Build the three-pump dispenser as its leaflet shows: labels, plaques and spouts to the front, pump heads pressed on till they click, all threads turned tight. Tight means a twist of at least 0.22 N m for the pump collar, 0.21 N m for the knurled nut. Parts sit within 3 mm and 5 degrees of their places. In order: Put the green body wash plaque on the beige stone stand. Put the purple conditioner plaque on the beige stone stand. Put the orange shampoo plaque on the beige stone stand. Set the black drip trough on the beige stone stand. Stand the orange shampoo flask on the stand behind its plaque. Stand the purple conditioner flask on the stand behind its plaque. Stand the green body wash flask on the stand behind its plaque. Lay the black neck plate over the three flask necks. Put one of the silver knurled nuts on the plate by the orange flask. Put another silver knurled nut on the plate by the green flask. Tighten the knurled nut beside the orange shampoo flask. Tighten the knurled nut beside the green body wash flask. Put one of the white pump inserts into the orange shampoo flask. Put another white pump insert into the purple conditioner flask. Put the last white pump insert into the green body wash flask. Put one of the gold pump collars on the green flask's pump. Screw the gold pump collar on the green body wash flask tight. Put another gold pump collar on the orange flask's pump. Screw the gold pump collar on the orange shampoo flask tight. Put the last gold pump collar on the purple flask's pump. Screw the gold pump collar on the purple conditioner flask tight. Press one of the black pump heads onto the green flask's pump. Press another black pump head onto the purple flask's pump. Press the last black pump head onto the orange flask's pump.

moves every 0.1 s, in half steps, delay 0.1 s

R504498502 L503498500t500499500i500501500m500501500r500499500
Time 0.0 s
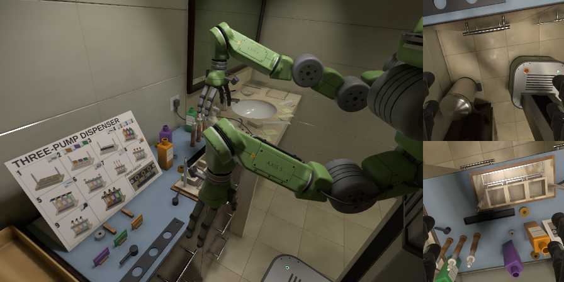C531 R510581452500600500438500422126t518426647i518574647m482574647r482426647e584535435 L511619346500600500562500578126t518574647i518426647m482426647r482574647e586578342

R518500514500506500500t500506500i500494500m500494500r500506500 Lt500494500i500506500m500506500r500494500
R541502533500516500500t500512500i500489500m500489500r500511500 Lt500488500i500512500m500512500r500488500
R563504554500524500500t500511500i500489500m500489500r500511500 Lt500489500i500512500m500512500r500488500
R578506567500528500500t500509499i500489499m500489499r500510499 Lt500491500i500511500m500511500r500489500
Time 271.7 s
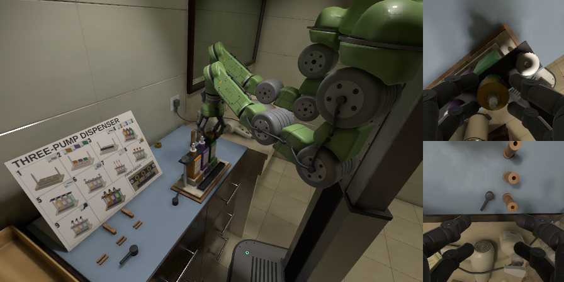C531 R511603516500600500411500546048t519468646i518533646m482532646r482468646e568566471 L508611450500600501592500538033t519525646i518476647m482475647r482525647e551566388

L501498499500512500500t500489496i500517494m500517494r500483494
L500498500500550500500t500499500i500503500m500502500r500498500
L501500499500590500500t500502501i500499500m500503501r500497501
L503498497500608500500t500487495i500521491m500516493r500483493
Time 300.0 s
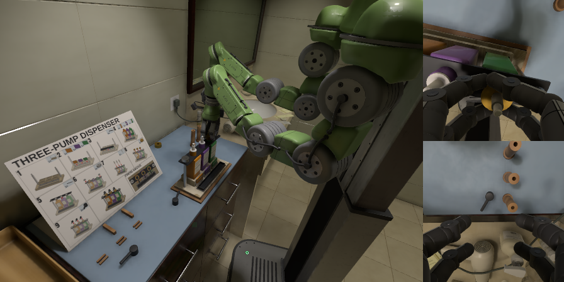C531 R510603515500600500411500546048t519468646i518533646m482532646r482468646e568566471 L508614449500600500533500594000t522499638i518489645m482493644r482516645e549578389

Lt496508504i500511495m500506496
Li500510495m500505496r500486494
Lt497509505i500509496m500504497r500487495
Lt497512506i500504498m500499499r500492497
Lt497519508i500495501m500490502r500501500
L504496504t497524508i500488502m500484503r500508501
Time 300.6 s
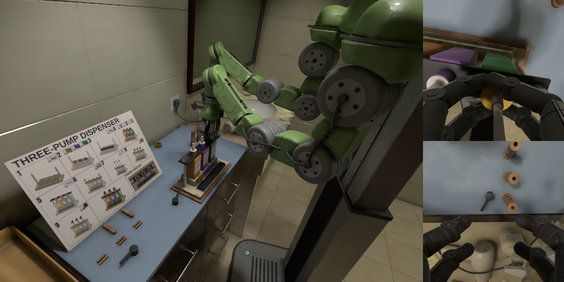C531 R511603515500600500411500546048t519468646i518533646m482532646r482468646e568566471 L508614449500600500535500594000t522499638i518488645m482493644r482516645e549578390

Lt498527508i500487502m500484503r500507501
Lt498530508i500491501r500506500
Lt497532508
Lt498534508m500499500
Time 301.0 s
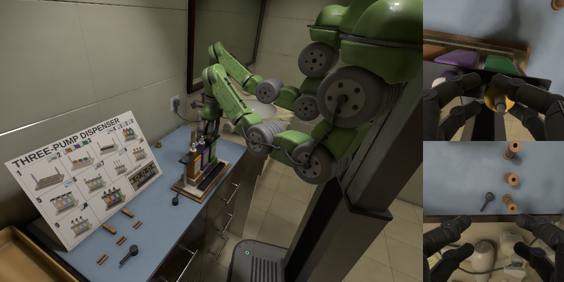C531 R510603515500600500411500546048t519468646i518533646m482532646r482468646e568566471 L507613449499600500536500593014t520506640i518477646m482477647r482526647e549577390

Lt497534506r500498499
Lt499501500r500498500
Lt500488499r500498500
Lt501486499
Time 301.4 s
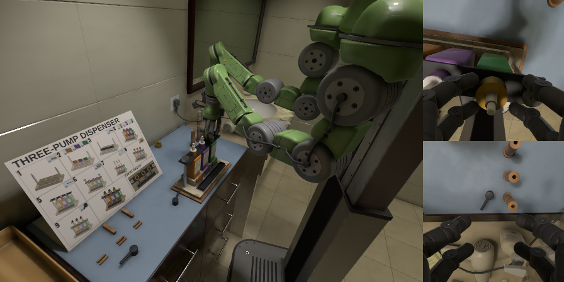C531 R511603516500600500411500546048t519468646i518533646m482532646r482468646e569566471 L508614451499600500537500593049t517540648i518475646m482475647r482527646e549577390

Lt501492499
hold
hold
Lt500499500
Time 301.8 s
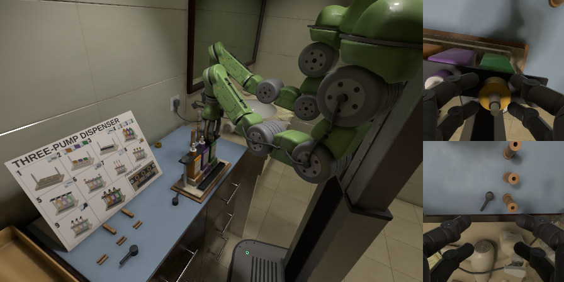C531 R510603515500600500411500546048t519468646i518533646m482532646r482468646e568566471 L508614450500600500537500593034t518526647i518475646m482475647r482525646e549577390

R499500496500498500500
R474510486503482503500
R446520476505466509500 L502494496
R424530467507452510500 L499468496
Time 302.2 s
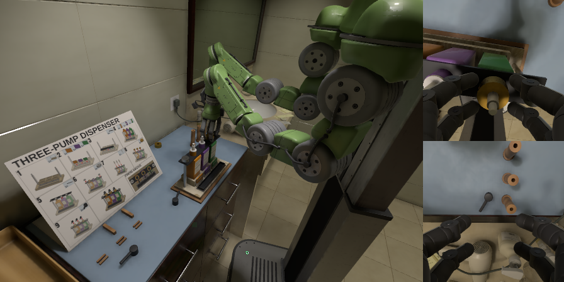C531 R508604515499600501409499541048t519468646i518533646m482532646r482468646e567567471 L508614450500600500537500593033t518525647i518475646m482475647r482525646e549577390

R414536462508444512500 L497440494500498500500
R410536460511440512500 L486418491500484500500
R408536462514440512500 L471414483500468500500
R407536460515440513500 L445432472500458500500
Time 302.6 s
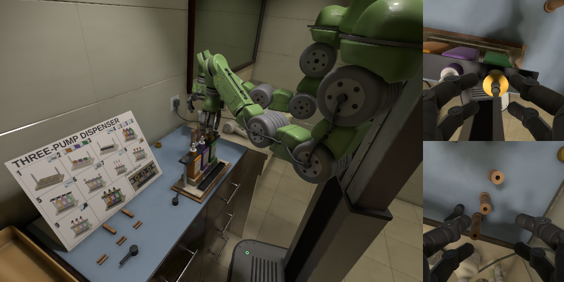C531 R490612508491600504400491503048t519468646i518533646m482532646r482468646e560574469 L506603449499600500532500595033t518525647i518475646m482475647r482525646e548568390

R407538460515440513500 L421458461500452500500e459448494
R407538460518440511500 L409480453501450499500e454464491
R407538460519440509500e460502485 L406492450500450500500
R407538460519442509500e461494484 L411500443500452500500
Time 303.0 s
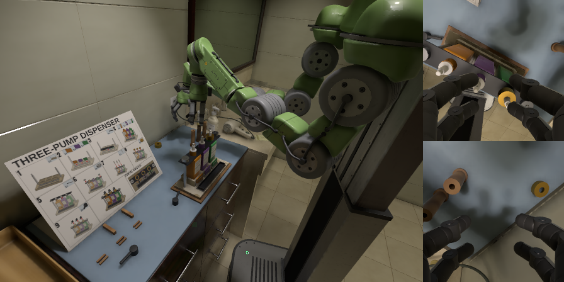C531 R469620500481598509410486458048t519468646i518533646m482532646r482468646e551577466 L491592442500600501498499600033t518525647i518475646m482475647r482525646e541556389

R407538460521442511500e457494485 L418502434501452501500e473496492
R411542462522442510500 L436510421500450503500
R418546464524444508500 L452516409500450500500
R442554472522452507500 L471520402500450500500
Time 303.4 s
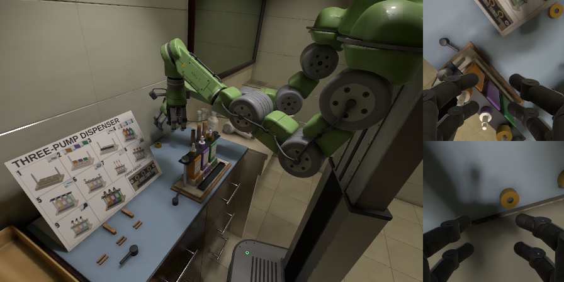C531 R449630492471595513437491423048t519468646i518533646m482532646r482468646e542575463 L473594428500600500461500592033t518525647i518475646m482475647r482525646e532555384

R468558483517464506500 L488524397499450501500
R488536492510482505500 L505526398499452501500
R500510497503494503500 L515528400500452500500
L519530399500450500500
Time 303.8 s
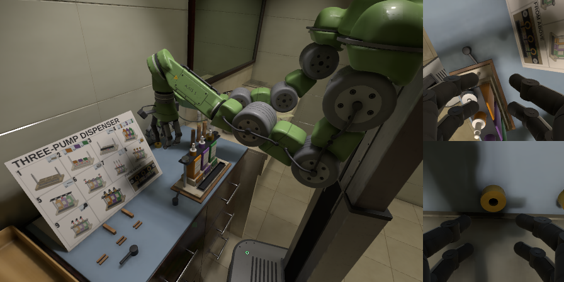C531 R439640488465592516459500409048t519468646i518533646m482532646r482468646e537577461 L469599407500600501430499572033t518525647i518475646m482475647r482525646e536559372

L522530399499450499500
R501498501 L522530399499452499500
L520530400499452499500
L520532400499450499500
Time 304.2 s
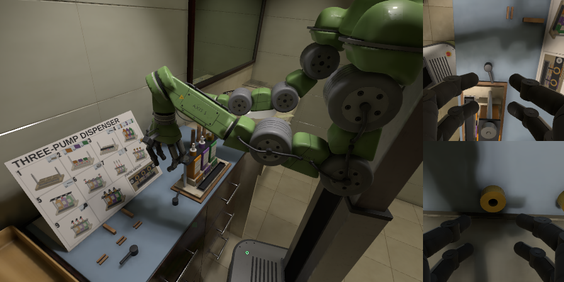C531 R439640488464592515460500408048t519468646i518533646m482532646r482468646e537577461 L473605385499600501409499541033t518525647i518475646m482475647r482525646e544565361

L520532400499450499500
L523530401499452499500
L523528401497452500500
L520530400497450500500
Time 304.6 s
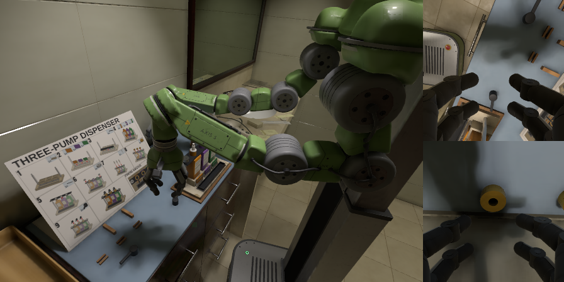C531 R439640488464592515460500408048t519468646i518533646m482532646r482468646e537577461 L477612363500600501400500505033t518525647i518475646m482475647r482525646e551572354

L520530400499450499500
L520530400499452499500
L520530400497452500500
L522528402497450500500
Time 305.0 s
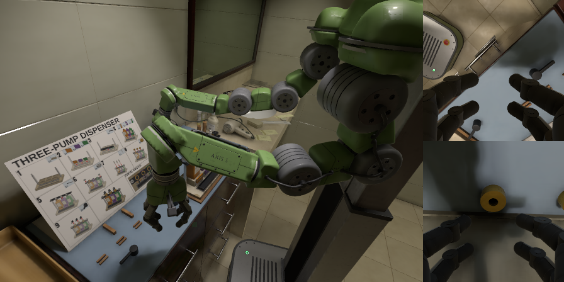C531 R439640488464592515460500408048t519468646i518533646m482532646r482468646e537577461 L481618344500600501404500472033t518525647i518475646m482475647r482525646e556575349

L523528403499452499500
L520526415500458500500
L515520430499466501500
L509510459497480500500
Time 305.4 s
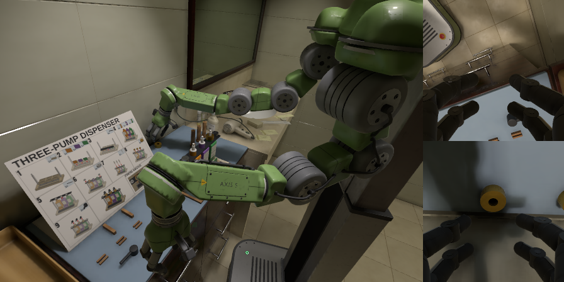C531 R439640488464592515460500408048t519468646i518533646m482532646r482468646e537577461 L486626321501600501423501437033t518525647i518475646m482475647r482525646e557577345

hold
hold
L503498503499500501500
hold
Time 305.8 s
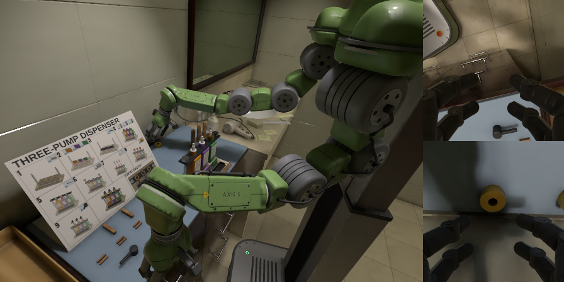C531 R439640488464592515460500408048t519468646i518533646m482532646r482468646e537577461 L487627315501600500429501430033t518525647i518475646m482475647r482525646e557578344

hold
hold
hold
L501498504
hold
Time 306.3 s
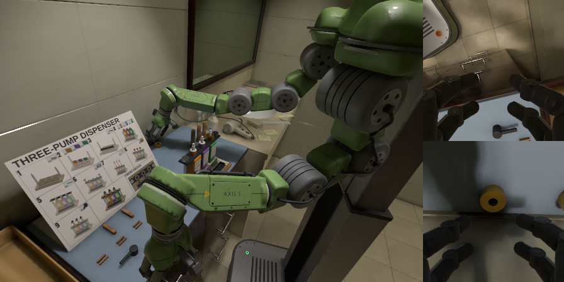C531 R439640488464592515460500408048t519468646i518533646m482532646r482468646e537577461 L487627315500600500429500430033t518525647i518475646m482475647r482525646e557578344

hold
hold
R500524500 L503500500
R499550501
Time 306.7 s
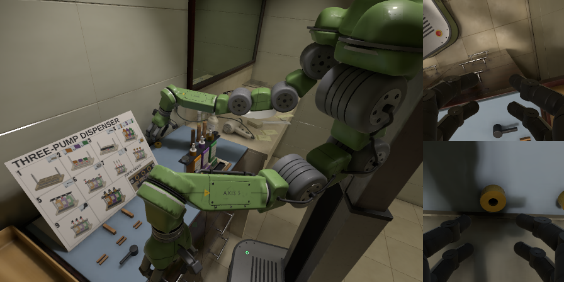C531 R439640488464592515460500408048t519468646i518533646m482532646r482468646e537577461 L487627316500600500429500430033t518525647i518475646m482475647r482525646e557578344

R499554501
R501540501
R503522500
hold
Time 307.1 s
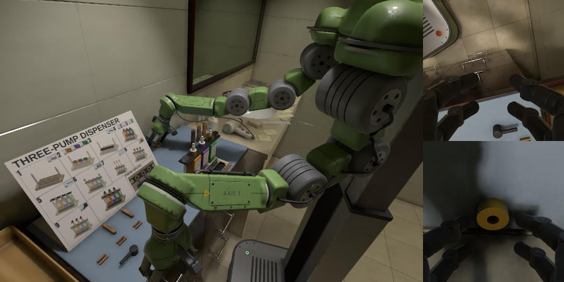C531 R438651488464592515460500408048t519468646i518533646m482532646r482468646e535578462 L487627316500600500429500430033t518525647i518475646m482475647r482525646e557578344

hold
hold
Rt500502500i500498500m500497500r500502500
Rt500508500i500492500m500492500r500508500
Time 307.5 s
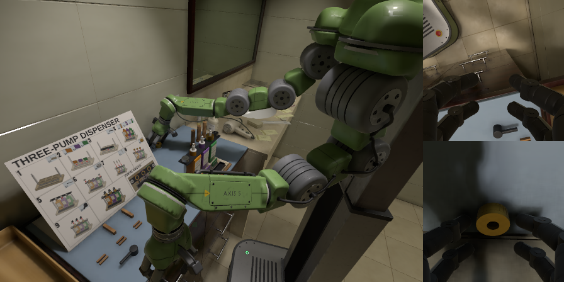C531 R439652488464592515460500408048t519468646i518532646m482532646r482468646e535578462 L487627316500600500429500430033t518525647i518475646m482475647r482525646e558578344

Rt500505500i500495500m500496500r500504500
Rt500505499i500493499m500493499r500508499
Rt500511497i500484496m500484496r500516496
Rt500517495i500476492m500475492r500524492
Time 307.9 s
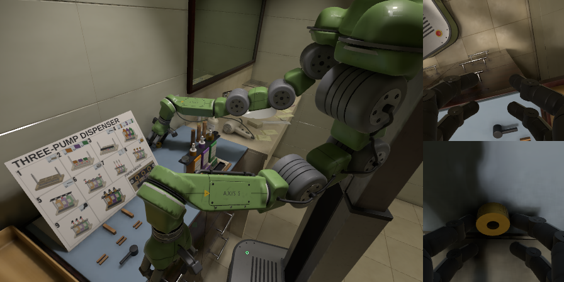C531 R439652488464592515460500408037t519474646i518527646m482527646r482473646e535578462 L487627316500600500429500430033t518525647i518475646m482475647r482525646e557578344

Rt500516495i500478492m500479492r500521492
Rt500518495i500476492m500486495r500514495
R503492500t500518494
R504466496500498500500
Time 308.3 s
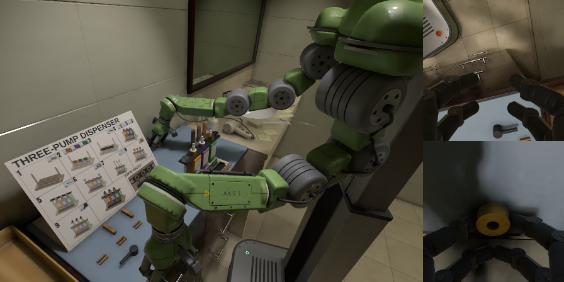C531 R439652488464592515460500408029t519477646i518523645m482506640r482494640e535578462 L487627316500600500429500430033t518525647i518475646m482475647r482525646e557578344

R508438488501496499500t500516494i500477492m500494498r500505498
R516424464501492499500t500514495i500480493m500498499r500502499
R526424439500488500500t500512497i500483495m500500501r500499501 L503498500
R531432421500486500500t500510497i500485496m500502501r500498502
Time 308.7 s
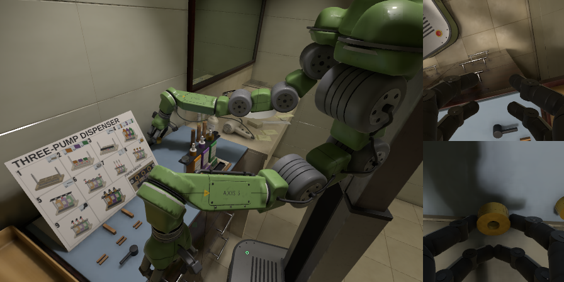C531 R439643486464592515462500407029t519478646i518523646m482506641r482494641e539578460 L487627316500600500429500430033t518525647i518475646m482475647r482525646e557578344

R532438414499486499500t500510497i500486496m500503501r500497501
R534444410499486499500t500508498i500489498m500505502r500495502
R534446410499486499500t500506498i500492498m500507502r500493502
R534446410499486499500t500505498i500492498m500506502r500494502
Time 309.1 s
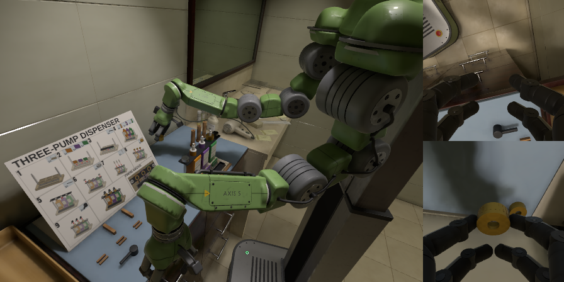C531 R447627466462592511473500404030t519477647i518524646m482509643r482490643e547580453 L487627316500600500429500430033t518525647i518475646m482475647r482525646e557578344

R532446411500486500500i500492498
R531452421500488500500t500508498i500489497m500499500r500501500e518486473 Le499502499
R526460436500490500500t500512496i500483494m500492497r500508497
R515478462t500518494i500475490m500485493r500516493
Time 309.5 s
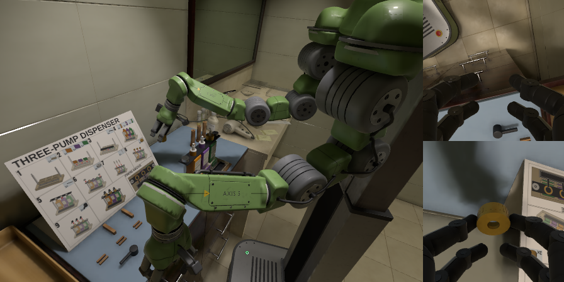C531 R453616448461592507482500402031t519477646i518524647m482514644r482485644e552579446 L487627316500600500429500430033t518525647i518475646m482475647r482525646e557578344

R505494487t500516494i500476491m500488495r500512495
R503498500499500499500t500515495i500479493m500495498r500505498
Rt500512496i500483495m500500501r500499501
Rt500510497i500486496m500504502r500496502
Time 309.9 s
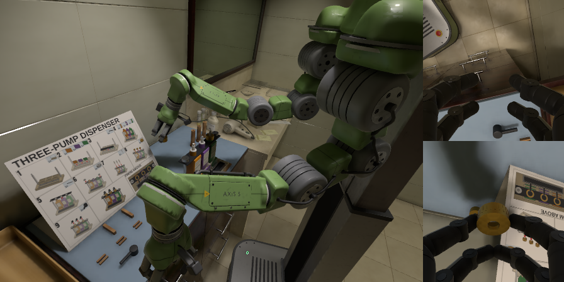C531 R455613443461592506484500401029t519478646i518523646m482506641r482494641e553578444 L487627316500600500429500430033t518525647i518475646m482475647r482525646e557578344

Rt500508498i500489497m500506502r500494502
Rt500506499i500491498m500507503r500493503
R501498501t500505499i500493499m500507503r500494503
Rt500506498i500492498m500504501r500496501
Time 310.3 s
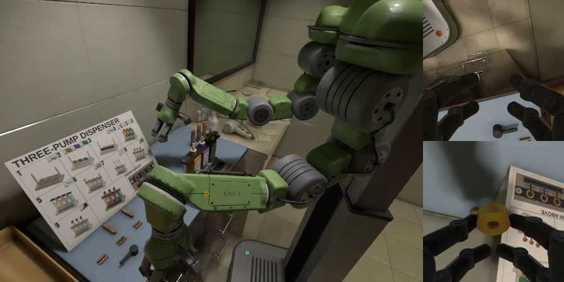C531 R455613443461592506484500401030t519477647i518523646m482512644r482488644e553578444 L487627316500600500429500430033t518525647i518475646m482475647r482525646e557578344

Ri500493498
Rt500505498i500494498m500502500r500498500
Rt500506499i500491498m500500501r500499500
Rt500509498i500486496m500495499r500505499
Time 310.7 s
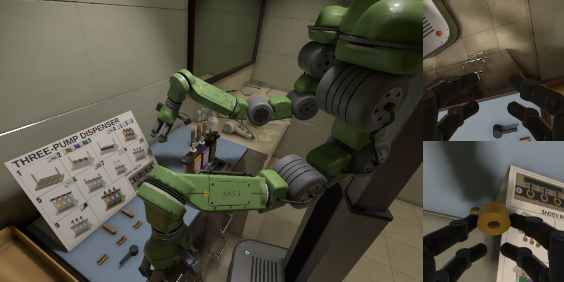C531 R455613443461592506484500401031t519477647i518524647m482516645r482484645e553578444 L487627316500600500429500430033t518525647i518475646m482475647r482525646e557578344

Rt500514495i500479493m500488495r500512495 B500501497
Rt500514495i500481493r500511496 B500503487
Rt500510497i500485496m500498499r500502499 B500505473
Rt500507498i500489497m500505502r500495502 B501508459
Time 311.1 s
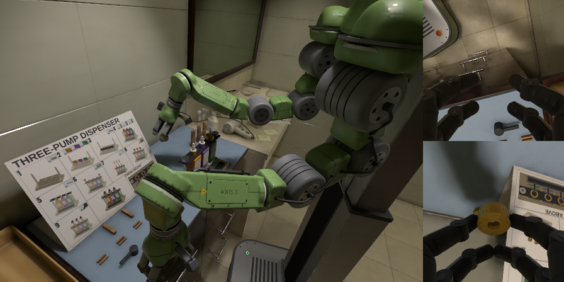C531 R456613446462592507482500402029t519478647i518523647m482507641r482493642e554578445 L485627318500600500427500432033t518525647i518475646m482475647r482525646e556578344

Rt500506498i500491498m500507503r500493503 B501510447
Rt500505499i500492498m500507503r500493503 B501512437
Rt500504499i500494498m500506502r500494502 B501513431
R504498502i500494499m500505501r500495501 B501514428
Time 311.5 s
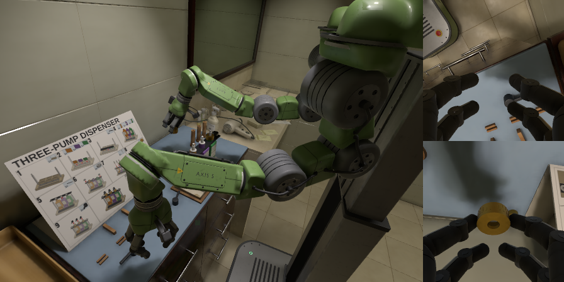C531 R465613466463592514466500406031t519477647i518524647m482514645r482486645e560578448 L472627335500600500417500445033t518525647i518475646m482475647r482525646e548578349

Rt500504499i500495499 B501514428
Rt500505498i500494498m500501500r500499500 B501514430
Rt500508498i500489497m500496499r500504499 B501513436
Rt500510497i500485496m500492498r500508498 B500511444
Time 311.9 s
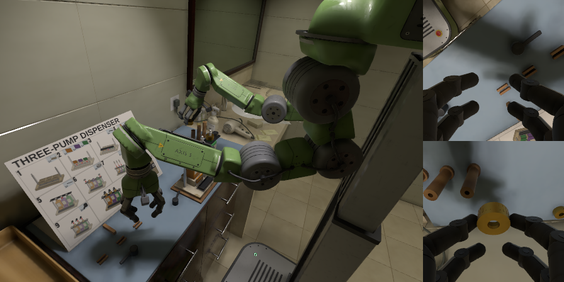C531 R482613489467592521446500416031t519477647i518524647m482517645r482483645e571578451 L460627359500600500407500464033t518525647i518475646m482475647r482525646e537578357

Rt500513496i500481494m500489496r500511496 B500508454
Rt500511497i500484495m500493498r500507498 B500506467
Rt500509497i500488496m500501500r500499500 B500504482
Rt500506498i500491497m500506502r500493502
